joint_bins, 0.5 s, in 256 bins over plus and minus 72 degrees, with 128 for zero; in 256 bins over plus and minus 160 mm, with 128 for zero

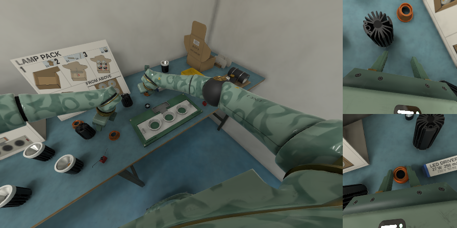R joints 82 8 -87 50 -147 56 31, 738 -65 26, 62 11 -78, 17 -99 0, 37. L joints 99 19 -115 84 -145 105 103, 569 190 28, 22 47 -85, 91 -42 0, 62. Torso joints 270. Base. Camera 165 -25 497, 58 -20 -79, -33 -94 0

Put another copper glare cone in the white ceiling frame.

132 135 127 142 127 135 129 73 133 133 129 139 131 126 119 144 128 128 128 128
